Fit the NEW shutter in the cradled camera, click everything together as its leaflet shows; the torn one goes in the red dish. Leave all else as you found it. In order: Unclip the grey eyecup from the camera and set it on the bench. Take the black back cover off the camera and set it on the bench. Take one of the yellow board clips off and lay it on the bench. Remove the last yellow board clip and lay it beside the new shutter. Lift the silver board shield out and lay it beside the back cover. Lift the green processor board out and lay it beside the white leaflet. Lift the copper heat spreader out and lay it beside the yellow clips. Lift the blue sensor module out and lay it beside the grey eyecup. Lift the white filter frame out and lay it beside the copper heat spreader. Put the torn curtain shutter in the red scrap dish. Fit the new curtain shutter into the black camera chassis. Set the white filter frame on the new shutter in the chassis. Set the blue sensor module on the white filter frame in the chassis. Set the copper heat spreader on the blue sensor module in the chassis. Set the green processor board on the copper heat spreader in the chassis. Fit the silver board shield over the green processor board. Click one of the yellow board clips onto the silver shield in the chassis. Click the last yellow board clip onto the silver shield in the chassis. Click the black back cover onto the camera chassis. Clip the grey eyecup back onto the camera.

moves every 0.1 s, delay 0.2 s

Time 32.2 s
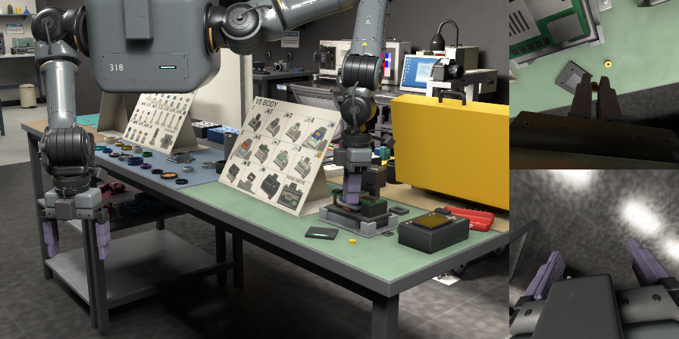C515 R410612519500600500401500515094e380580601 L548608574495600500508500400013e574490620

L484536486500511497500
L492529493500505498500
L498521497
L501513500
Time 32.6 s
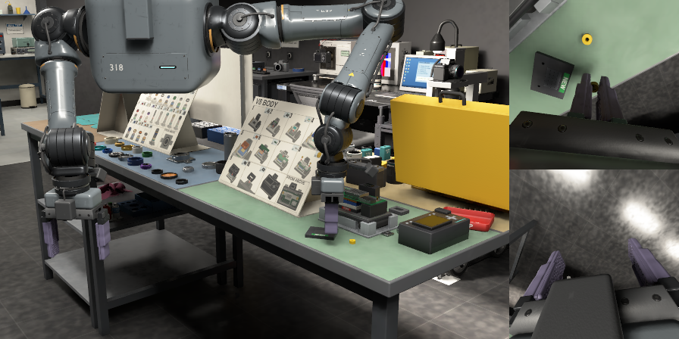C515 R410612519500600500401500515094e380580601 L538623566500600501486501401013e574508610

L500507500500500500511
hold
L500501500
hold
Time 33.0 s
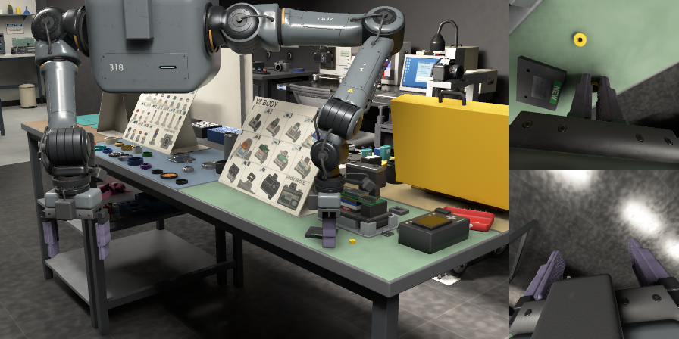C515 R410612519500600500401500515094e380580601 L538629565500600500486501401013e574511609

hold
hold
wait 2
L500493500
L501484501500501500500
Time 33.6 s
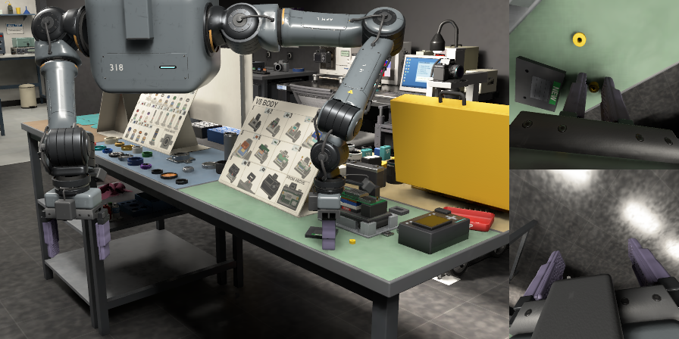C515 R410612519500600500401500515094e380580601 L538629565500600500486501401024e574511609

L504472506500504500500
L507462513500507500512
L513461523500512500500
L517465532500518501523
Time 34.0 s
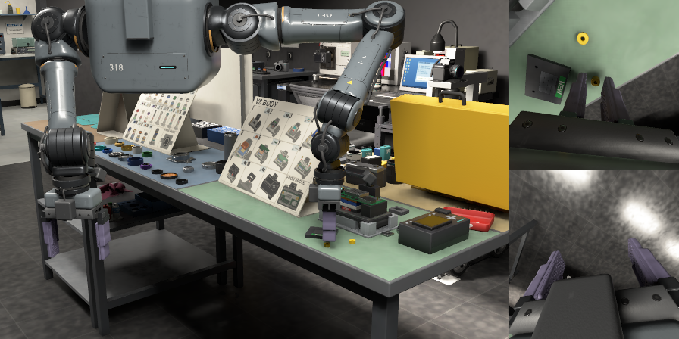C515 R410612519500600500401500515094e380580601 L540617568501600500480500402024e575500613

L520471539500521501500e488446533
L522476542500523500524e484451533
L523483544500524500500
L524489544500525500500
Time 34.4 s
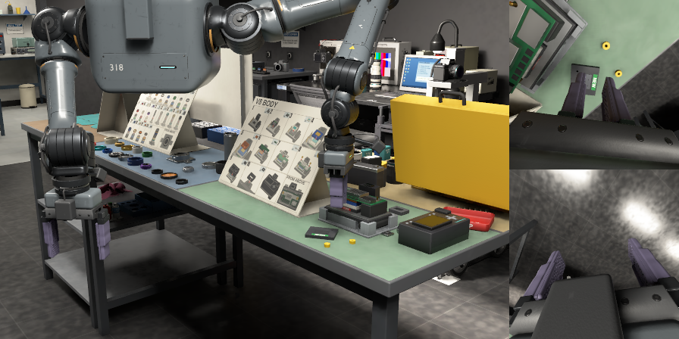C515 R410612519500600500401500515094e380580601 L548605582500600500456500410041e570477627

L523496541500523500500
L519503536501520500500
L513509523501513500500
L506512511500506500500
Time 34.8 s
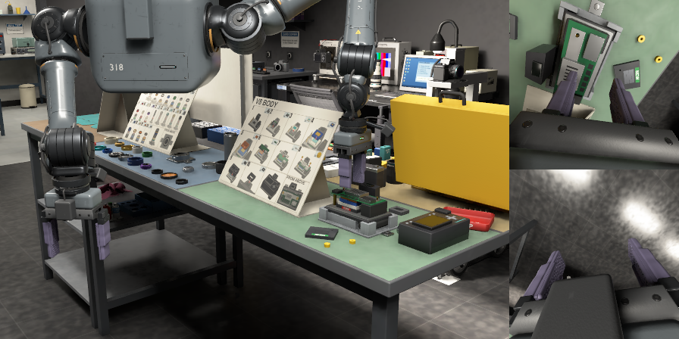C515 R410612519500600500401500515094e380580601 L558601600500600500427500431048e564465635

L502510504
L501505501
L500502500
hold
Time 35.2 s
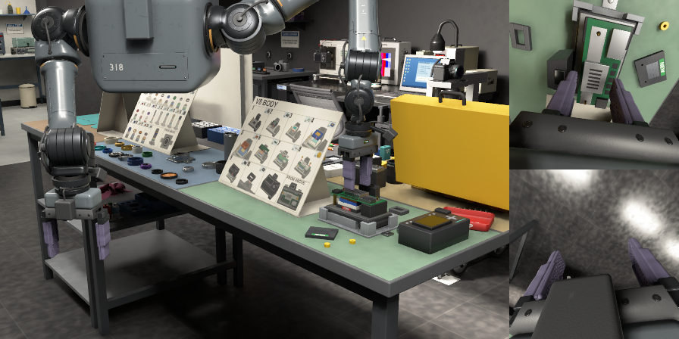C515 R410612519500600500401500515094e380580601 L561605604500600500421500438048e565467635

hold
hold
L500504499500501500500
L500508499
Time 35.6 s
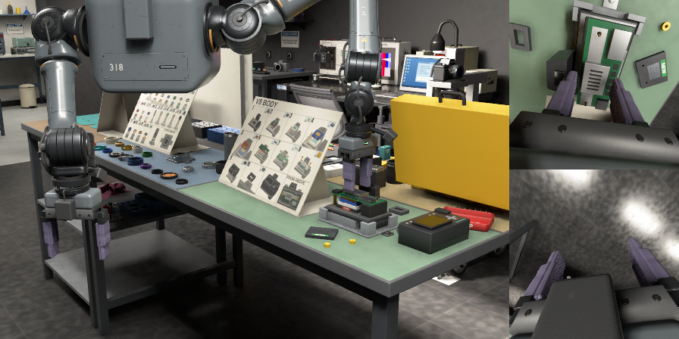C515 R410612519500600500401500515094e380580601 L561606604500600500421500438048e565467634

L500509500
L500508500500500500460
L500505500500500500460
L500502500500500500460
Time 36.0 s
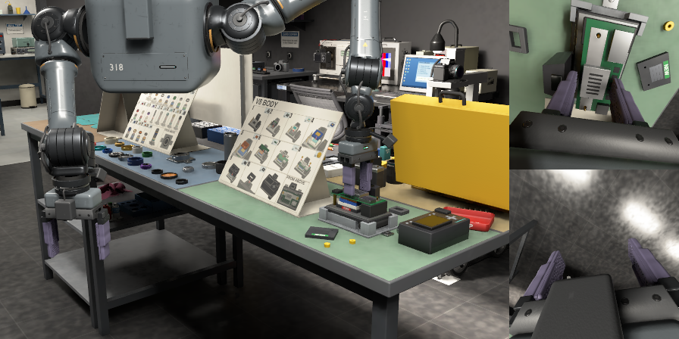C515 R410612519500600500401500515094e380580601 L561609604500600500421500439048e567470633

hold
L500500500500500500463
hold
hold
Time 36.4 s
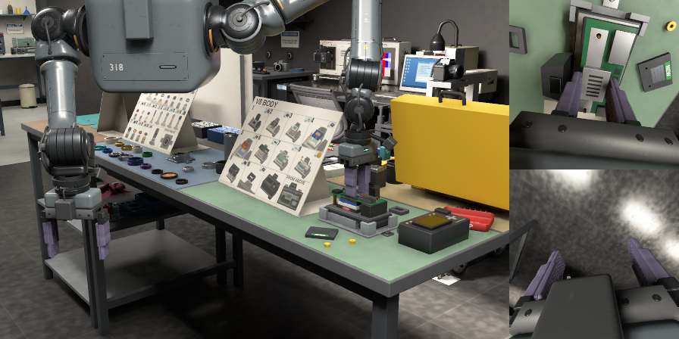C515 R410612519500600500401500515094e380580601 L561610604500600500421500439035e567470633

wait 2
L500493499
L501486498
L504481488
L507480476e496494503
L511483463e502503497
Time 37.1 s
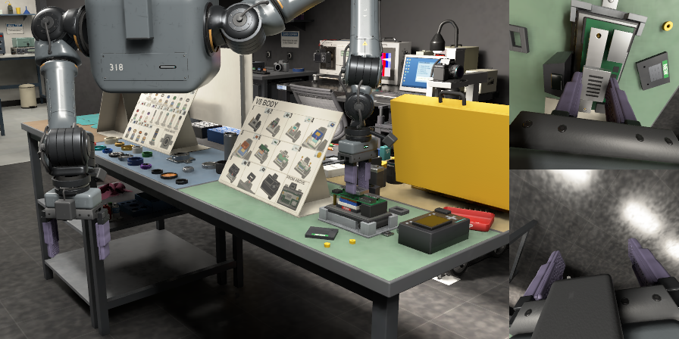C515 R410612519500600500401500515094e380580601 L561606603500600500421500439035e565467634

L513488453
L514494448
L515500448
L515509449
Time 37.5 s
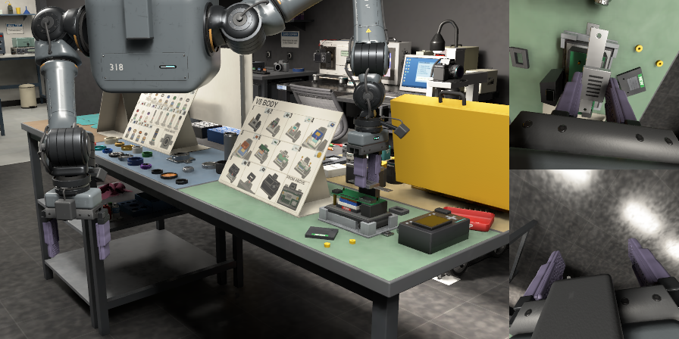C515 R410612519500600500401500515094e380580601 L565599586500600500421500439035e567470629

L514519452
L511531460
L509541470
L505544483
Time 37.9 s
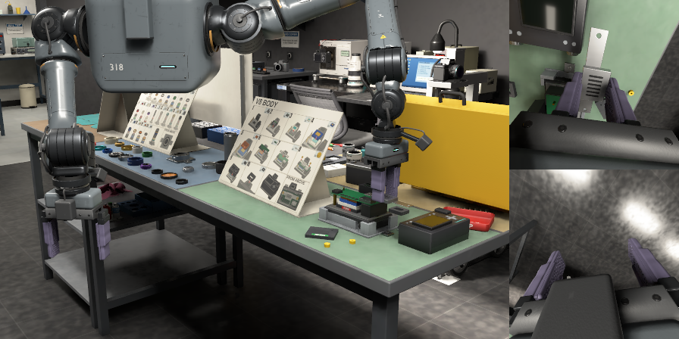C515 R410612519500600500401500515094e380580601 L571605564500600500421500439035e573487617

L502542493
L501533499
L501522500
L501512500
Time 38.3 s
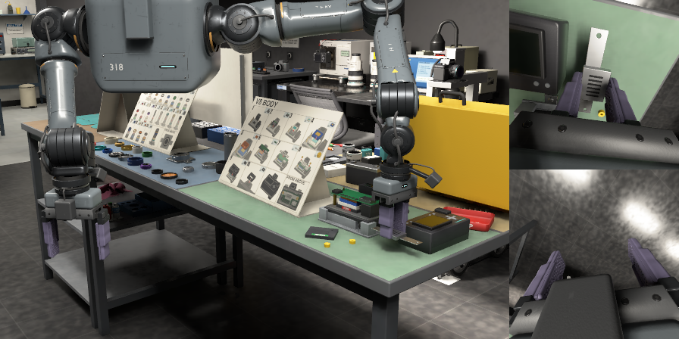C515 R410612519500600500401500515094e380580601 L573623557500600500421500439035e574503611

L500507500500500500513
hold
L500502500
hold
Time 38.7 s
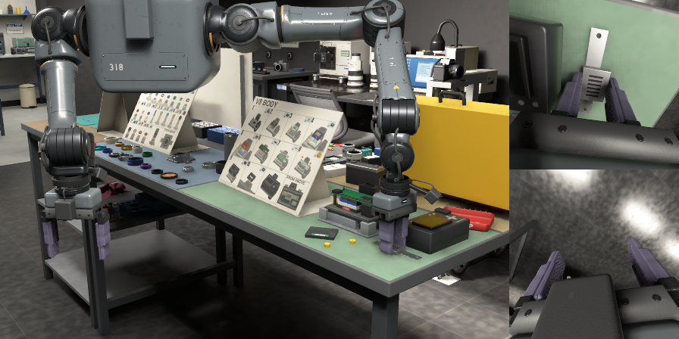C515 R410612519500600500401500515094e380580601 L573628557500600500421500439035e574506610

hold
hold
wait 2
L500493500
L500485500
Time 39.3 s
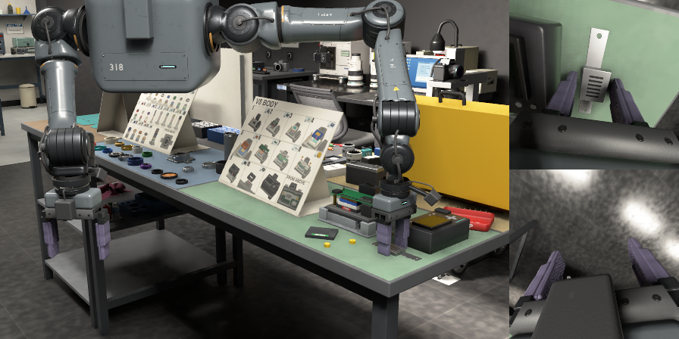C515 R410612519500600500401500515094e380580601 L573629557500600500421500439048e574506610

L500473501
L499464504500500500496
L496460513
L493462524500500500485
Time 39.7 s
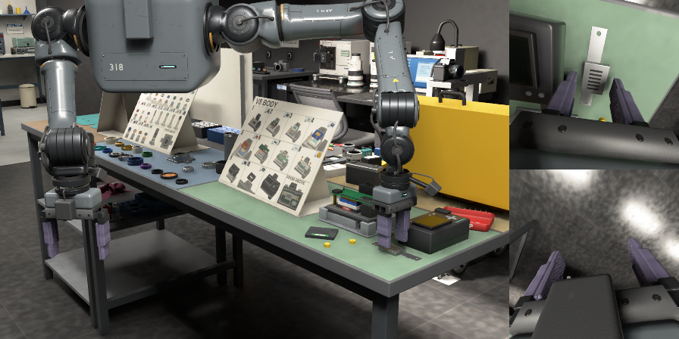C515 R410612519500600500401500515094e380580601 L573620558500600500421500439048e574497613

L489470534e491457523
L487478540500500501497e489462525
L486485544e488466524
L486491546e488472523
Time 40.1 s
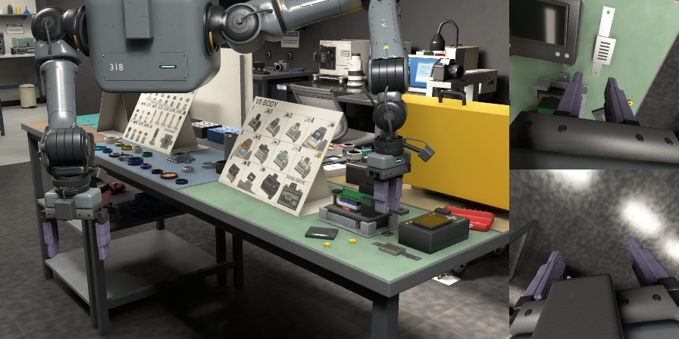C515 R410612519500600500401500515094e380580601 L569605569501600500421500439031e571478622

L487498541e490480517
L489504534
L493507522
L497509511
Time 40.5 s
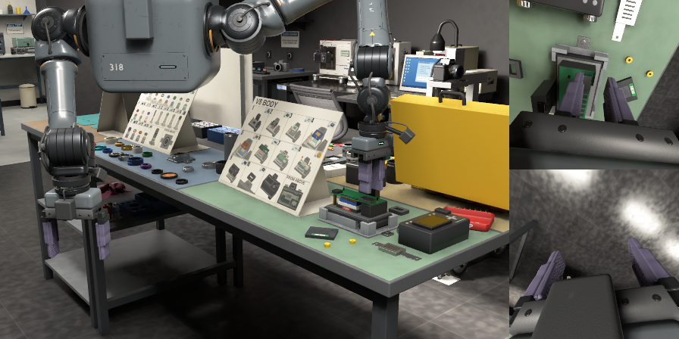C515 R410612519500600500401500515094e380580601 L564602588500600500421500439031e567469630

L499508504
L500505501
hold
L500500500
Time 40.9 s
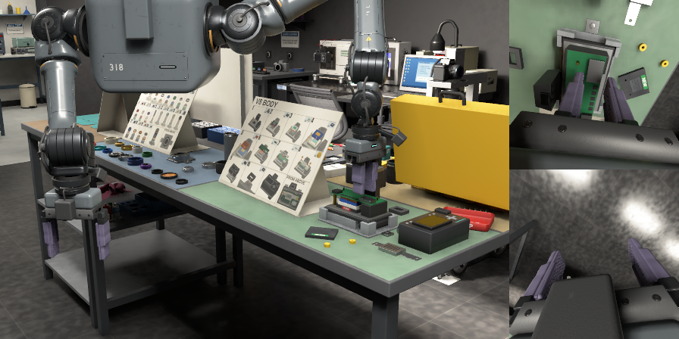C515 R410612519500600500401500515094e380580601 L563605593500600500421500439031e567470630

hold
hold
L500505500
L500509500
L500510500
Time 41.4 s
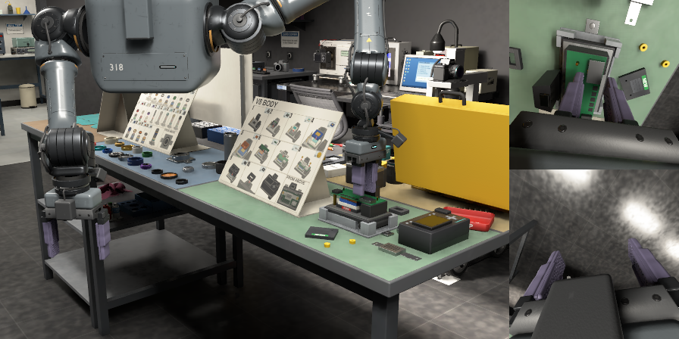C515 R410612519500600500401500515094e380580601 L563606593500600500421500439031e567471629

L500509500500500500469
L500505500
L500502500
hold
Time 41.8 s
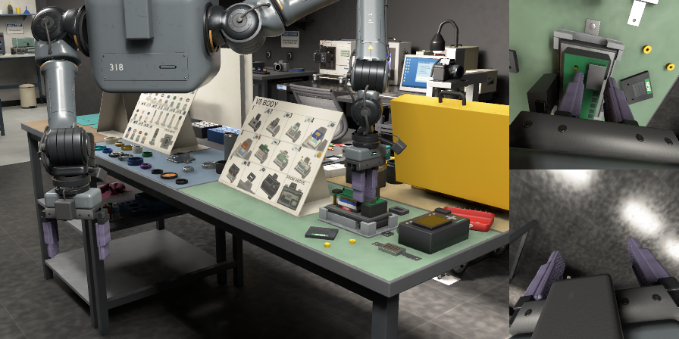C515 R410612519500600500401500515094e380580601 L563610593500600500421500439031e569473628

hold
hold
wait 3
L500494500
L501487500
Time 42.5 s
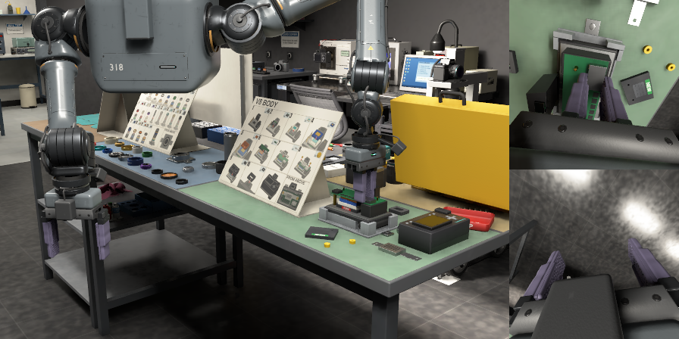C515 R410612519500600500401500515094e380580601 L563610593500600500421500439021e569474628

L504481503
L509478507
L520481516
L530487525
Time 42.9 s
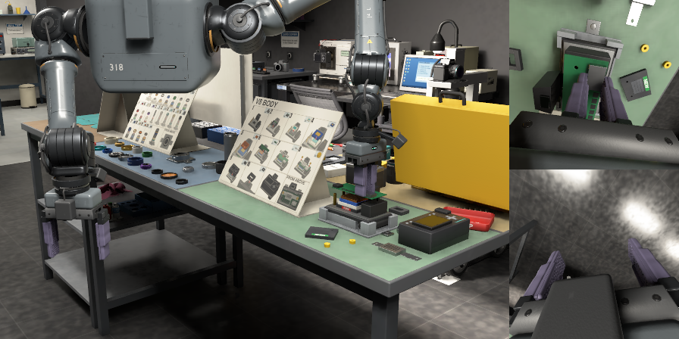C515 R410612519500600500401500515094e380580601 L564604594500600500421500439021e565467631

L532496533
L529503538
L522510543e499502511
L515515544e502506510
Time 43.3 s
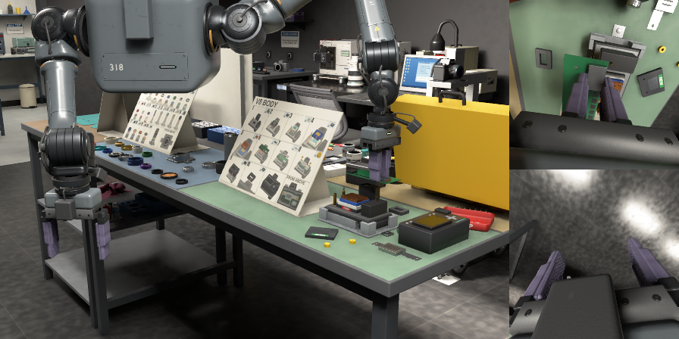C515 R410612519500600500401500515094e380580601 L577600605499600500421499439021e562462636

L507521544e505510507
L500525543e507514505
L495529539e510519504
L493532534e512524501
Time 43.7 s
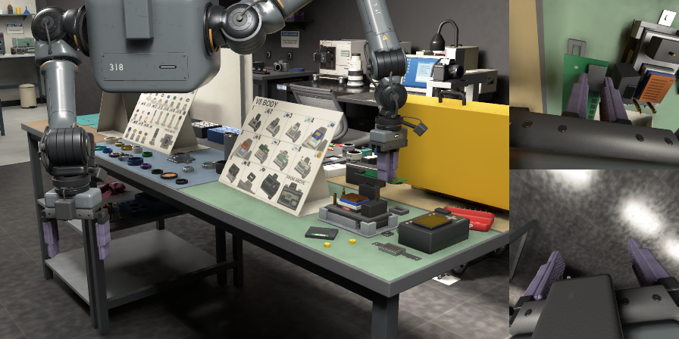C515 R410612519500600500401500515094e380580601 L583607624500600500421500439021e564466640

L494532525e513526498
L495529515e512526495
L497523506e509521494
L499517501
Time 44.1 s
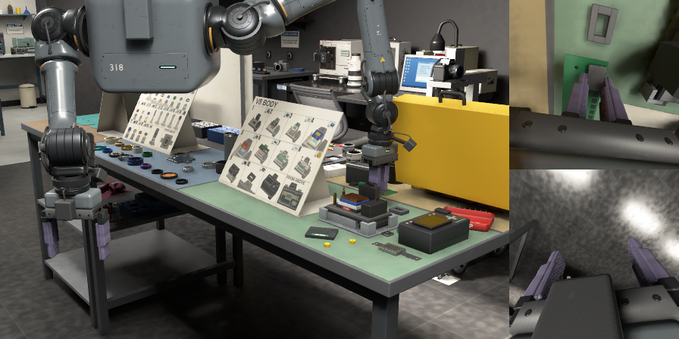C515 R410612519500600500401500515094e380580601 L580621637500600500421499439021e569478639

L500510500
L501505500500500500510
L501502500
L500501500
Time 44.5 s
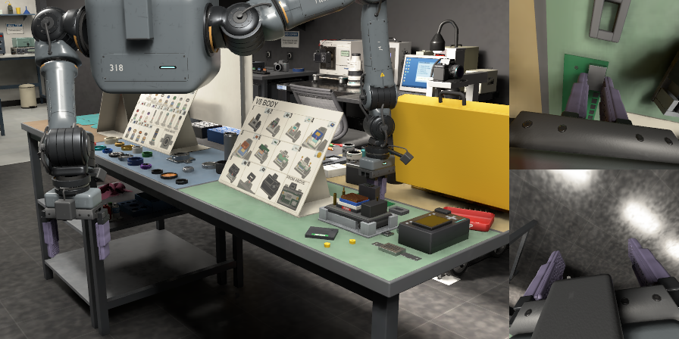C515 R410612519500600500401500515094e380580601 L580628638500600500421500439021e571483637

hold
hold
hold
hold
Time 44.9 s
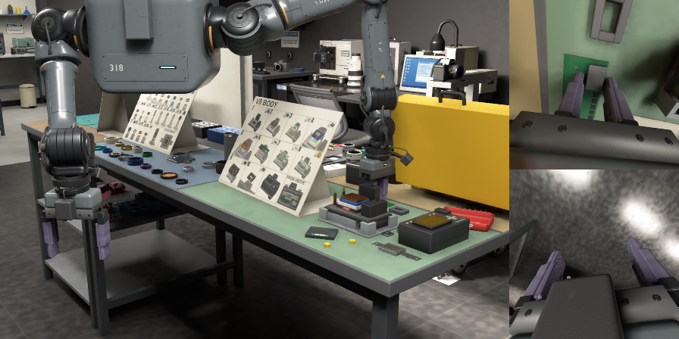C515 R410612519500600500401500515094e380580601 L580628638500600500421500439031e571483637

hold
L500493500
L500483499
L502469494
L503458488501500500508
L503456477e481462507
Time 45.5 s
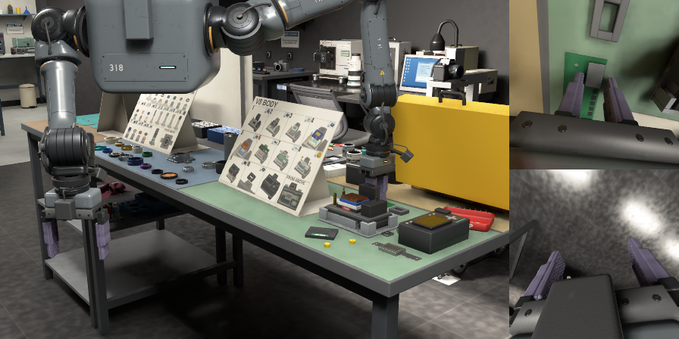C515 R410612519500600500401500515094e380580601 L580623638500600500421500439031e569476639

L502460466500500500521
L497468458
L490475455500500500522
L478485456
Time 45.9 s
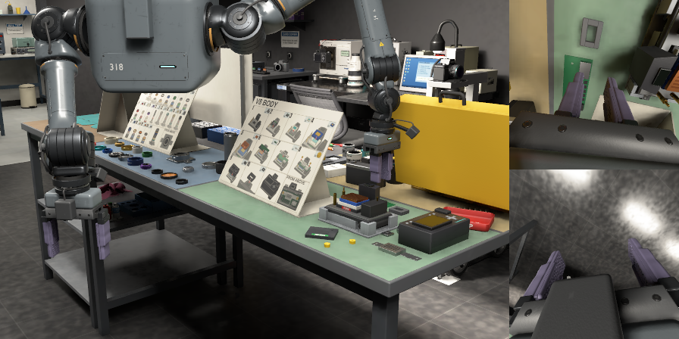C515 R410612519500600500401500515094e380580601 L580603623500600500421500439043e561461640

L467494460
L461504470
L462510479
L473514488
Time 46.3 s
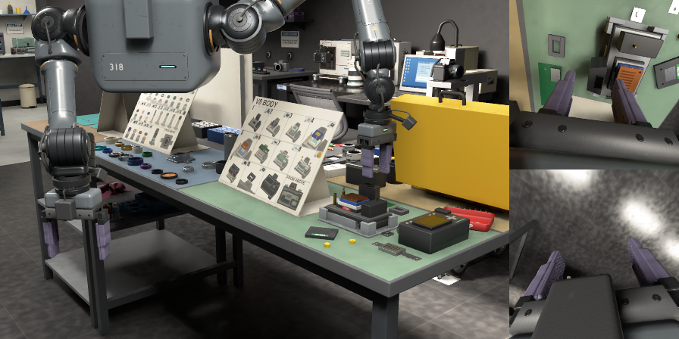C515 R410612519500600500401500515094e380580601 L569599608501600500421500439053e561460636

L486514495
L494510498
L499506499
hold
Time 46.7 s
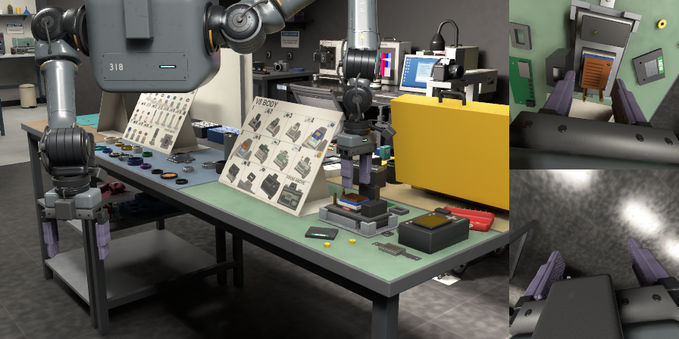C515 R410612519500600500401500515094e380580601 L559605604500600500421500439053e565466632

hold
L500500501
hold
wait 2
L500506500
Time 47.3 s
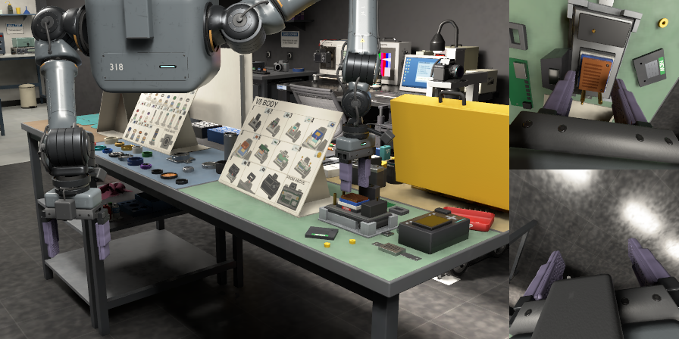C515 R410612519500600500401500515094e380580601 L559606604500600500421500439053e565466632

L500513500500499500500
L500514500
L500512500500500500460
L500508500500500500460
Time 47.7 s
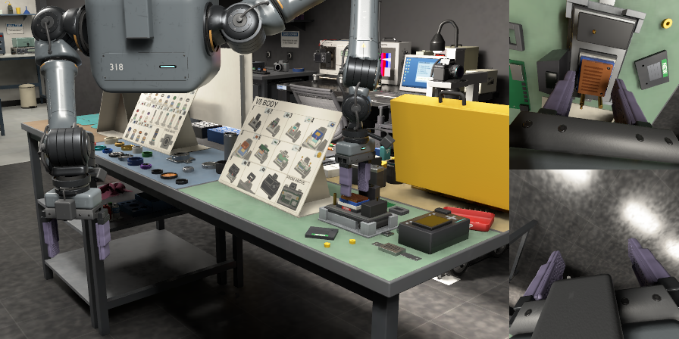C515 R410612519500600500401500515094e380580601 L559610604500600500421500438053e567470630

L500503500500500500460
hold
L500500500500500500460
L500500500500500500490
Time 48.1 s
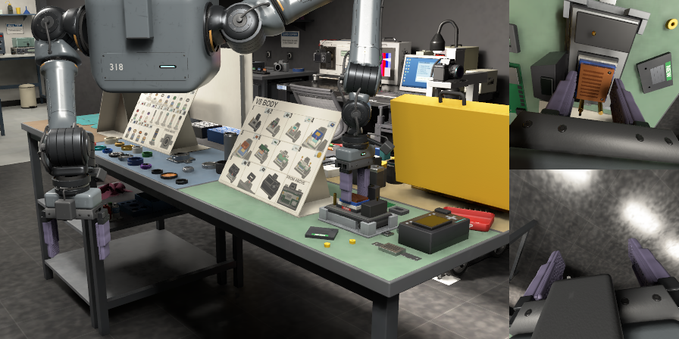C515 R410612519500600500401500515094e380580601 L559612604500600500421500438042e568472629

L500500500500500500490
L500500500500500500490
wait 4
L500493500
L500485499e493489509
L500481494
L498481486
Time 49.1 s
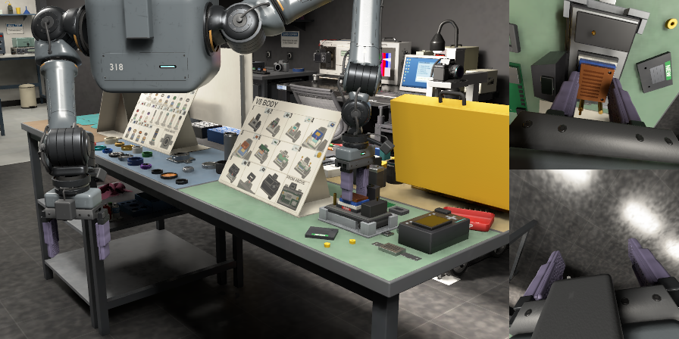C515 R410612519500600500401500515094e380580601 L559610604500600500421500438042e567469631

L495486471
L492493457
L491499449
L491504446
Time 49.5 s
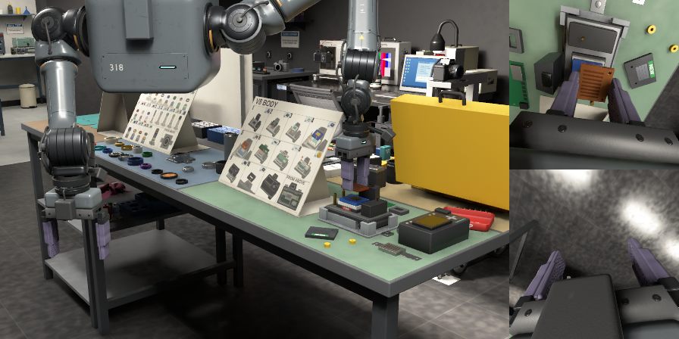C515 R410612519500600500401500515094e380580601 L556603592500600500421500438042e567469630

L491509447500501500500
L492515448
L492523452
L493529458
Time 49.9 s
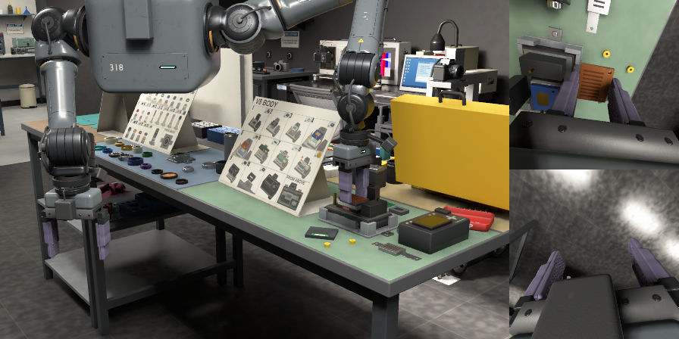C515 R410612519500600500401500515094e380580601 L553606572500600501421500439042e573486618

L495535471
L497536483
L499530493
L500521499
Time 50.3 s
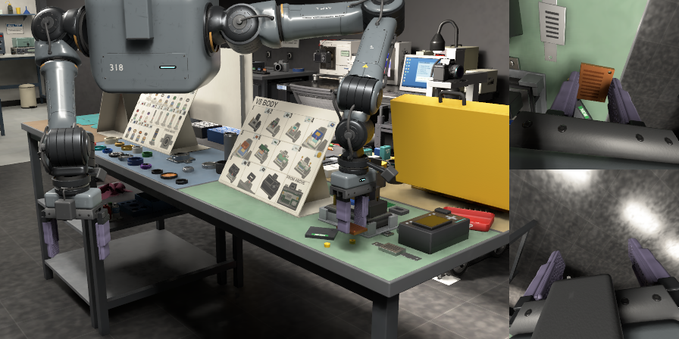C515 R410612519500600500401500515094e380580601 L549620556500600501421500439042e574508609

L501512501
L501507500499500500511
hold
L500501500
